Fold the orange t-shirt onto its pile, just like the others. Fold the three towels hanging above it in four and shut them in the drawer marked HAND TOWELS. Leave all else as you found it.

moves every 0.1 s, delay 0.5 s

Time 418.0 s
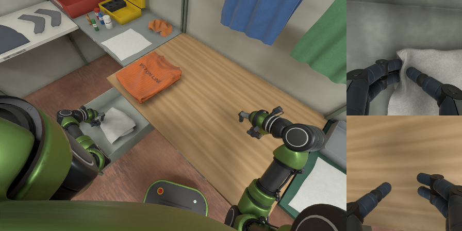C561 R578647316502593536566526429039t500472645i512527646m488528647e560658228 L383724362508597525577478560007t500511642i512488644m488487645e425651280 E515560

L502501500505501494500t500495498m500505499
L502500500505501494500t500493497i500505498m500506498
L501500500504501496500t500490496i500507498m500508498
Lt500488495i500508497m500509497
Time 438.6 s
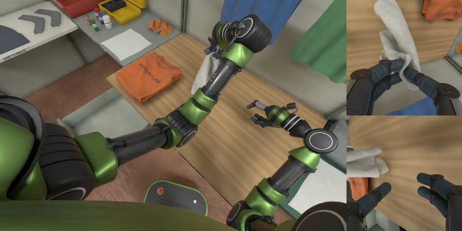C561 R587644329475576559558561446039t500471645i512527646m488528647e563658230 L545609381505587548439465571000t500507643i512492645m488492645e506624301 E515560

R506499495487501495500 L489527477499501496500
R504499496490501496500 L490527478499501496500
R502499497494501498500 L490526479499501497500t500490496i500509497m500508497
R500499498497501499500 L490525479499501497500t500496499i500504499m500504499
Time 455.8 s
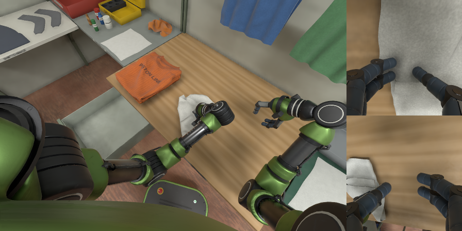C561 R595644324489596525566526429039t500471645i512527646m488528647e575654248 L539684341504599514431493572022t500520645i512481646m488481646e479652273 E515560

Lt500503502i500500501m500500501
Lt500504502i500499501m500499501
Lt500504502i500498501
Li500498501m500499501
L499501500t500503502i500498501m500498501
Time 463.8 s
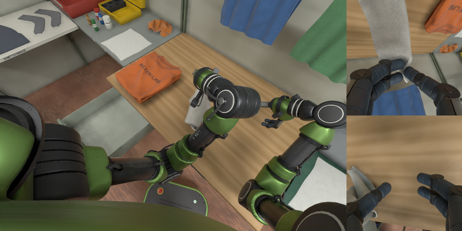C561 R594644324489596525566526429039t500471645i512527646m488528647e575654248 L531607341516570569419469550000t500508643i512492645m488492645e495645274 E515560

hold
hold
hold
hold
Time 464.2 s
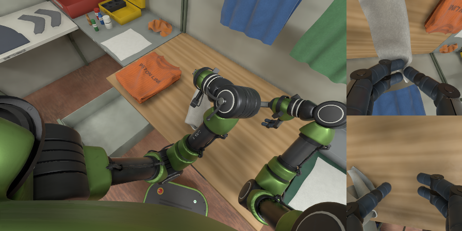C561 R594644324489596525566526429039t500471645i512527646m488528647e575654248 L531607341516570569419469550000t500508643i512492645m488492645e495645274 E515560

hold
hold
hold
hold
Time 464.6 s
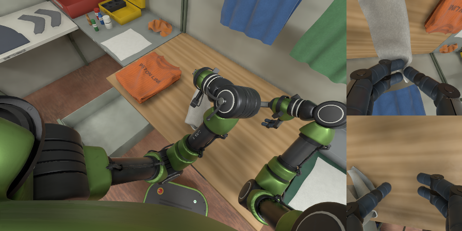C561 R594644324489596525566526429039t500471645i512527646m488528647e575654248 L531607341516570569419469550000t500508643i512492645m488492645e495645274 E515560

hold
hold
hold
hold
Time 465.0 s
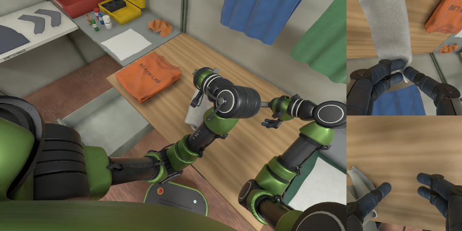C561 R594644324489596525566526429039t500471645i512527646m488528647e575654248 L531607341516570569419469550000t500508643i512492645m488492645e495645274 E515560

hold
hold
hold
hold
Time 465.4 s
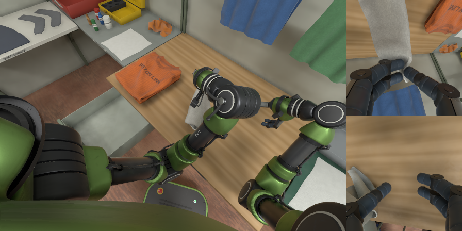C561 R594644324489596525566526429039t500471645i512527646m488528647e575654248 L531607341516570569419469550000t500508643i512492645m488492645e495645274 E515560

Rt500501500m500499500
Rt500505500i500496500m500495500 L499501498
R498499500 L498503497
R497500501i500496500 L497506496499500500500
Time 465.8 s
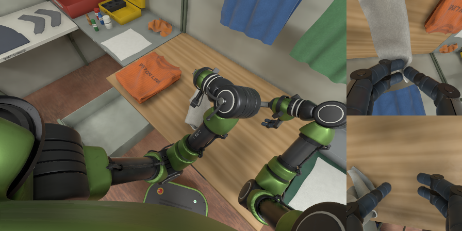C561 R594644324489596525566526429039t500471645i512527646m488528647e575654248 L531607341516570569419469550000t500508643i512492645m488492645e495645274 E515560

R495501502t500504499i500497500m500497500 L496509494499501500500
R494501502499500500500t500501500m500499500 L495514492498501499500
R493502503i500499500 L494518490498501499500
R492502504 L493522488497502499500
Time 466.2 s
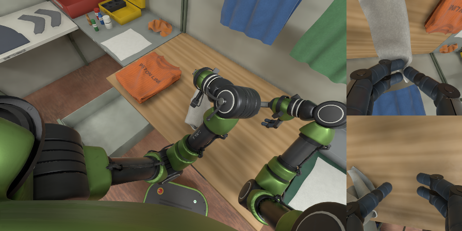C561 R594644324489596525566526429035t500474645i512526646m488525647e575654248 L531607341516570569419469550000t500508643i512492645m488492645e494645274 E515560

R491503505499500500500t500499500 L492526486497502500500
R490503506 L491527485497502499500
R490503506499499500500 L490528484497502499500
R489503506499499501500 L490528483497502499500
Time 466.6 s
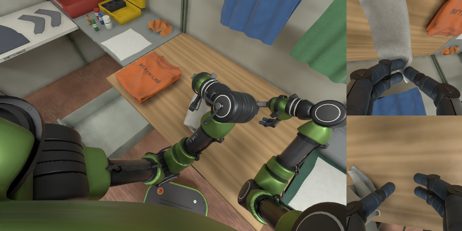C561 R593644325489596524566526429028t500477645i512522646m488522646e574654248 L530611339516571568419470551000t500508643i512492645m488492645e492647272 E515560

R489504506 L489527483497502499500
R489504506499500500500 L488527482497502499500
R490504506499500500500 L487527482497502499500
R489503507499500500500 L487527481497502499500
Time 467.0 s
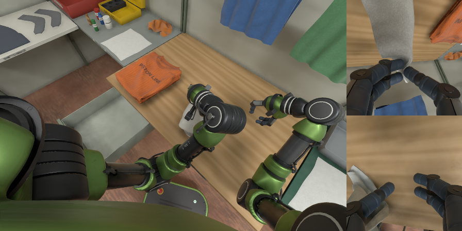C561 R590646327489597523566525429029t500476645i512522646m488522646e573654248 L528620334519573565420473554000t500508643i512492645m488492645e484651268 E515560

R490503507499500500500 L487527481497502499500
R489504506499500500500 L487527481497502499500
R490504506499500501500 L487527482497502499500
R489504506499499501500 L488528482497502499500
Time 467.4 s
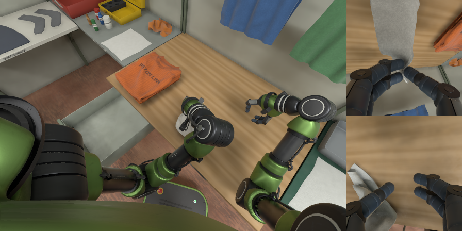C561 R587647330488597522566524429029t500476645i512522646m488522646e572654249 L524630328521575562421476556000t500508643i512492645m488492645e473655263 E515560

R490504507 L488528483497502499500
R490504506499500500500 L489529483497502499500
R490504506498500500500 L489529483
R489503506 L489530483497501500500
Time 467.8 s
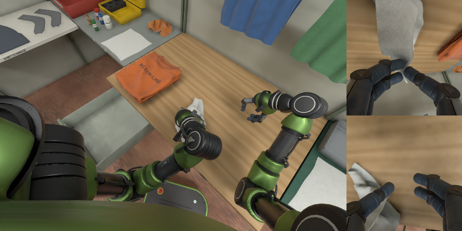C561 R584649332488597520566523429029t500476645i512522646m488522646e571654250 L520640322524577559422479559000t500508643i512492645m488492645e461658257 E515560

R490503507 L489530484497502500500
R490503506499500500500 L490530485
R491504506 L490530485498502499500
R492503505499500501500 L491527486498501499500
